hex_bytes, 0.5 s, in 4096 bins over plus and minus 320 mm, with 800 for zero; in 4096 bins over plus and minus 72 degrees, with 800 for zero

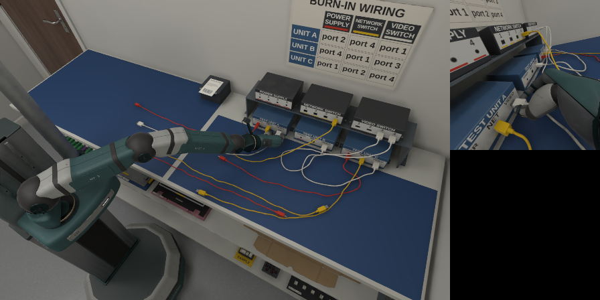R 139 927 797, 37 53 77, 90 0 -43, 8, tips 16 30 125, 15 61 125, 7 45 63. Base. Camera 1819, -8 78 62, 100 10 0

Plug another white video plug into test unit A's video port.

8087FF816800800800FFF80786F7CD8157917C5800800800800800800
